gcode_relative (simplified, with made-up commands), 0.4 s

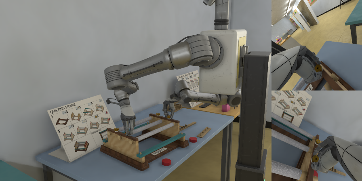R 423 -271 182, 0 0 -100, 89 -45 0, 23, tips 15 30 134, 26 68 135, 6 69 135, -11 46 60. L 527 92 183, -1 0 -100, 80 -60 -1, 23, tips 15 -30 134, 27 -69 136, 7 -70 136, -11 -47 60. Base. Camera -211 1291 739, 48 -85 -22, -87 -49 -3

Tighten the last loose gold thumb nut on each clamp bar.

T1 G91 G1 X0.5 Y-0.9 Z-0.5 A0.3 B0.1 C33.1 S31.5
T1 M100 (thumb) -0.5 -5.0 0.2
T1 M100 (index) 0.1 4.2 0.1
T1 M100 (middle) -0.1 5.8 0.3
T2 G91 G1 X-0.1 Y-0.5 Z0.4 A0.3 B-0.4 C33.2 S30.1
T2 M100 (thumb) -1.0 2.4 0.4
T2 M100 (index) 0.2 -4.9 0.3
T2 M100 (middle) 0.0 -4.4 0.0
